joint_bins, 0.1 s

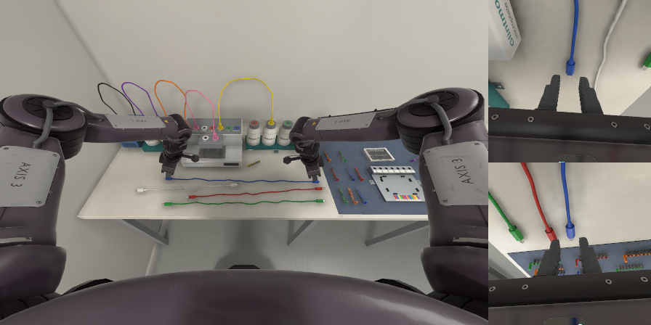R joints 98 23 -136 77 -70 2 55, 533 -313 62, -1 -43 -90, 100 -3 0, 26. L joints 96 26 -134 73 -70 0 46, 550 338 62, 1 42 -91, -100 3 0, 26. Torso joints 821. Base. Head 0 52. Camera 132 0 673, 61 0 -79, 0 -100 0

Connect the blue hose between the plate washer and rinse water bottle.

118 131 135 120 127 121 121 61 118 130 135 120 129 122 123 61 130 128 128 128 128 128
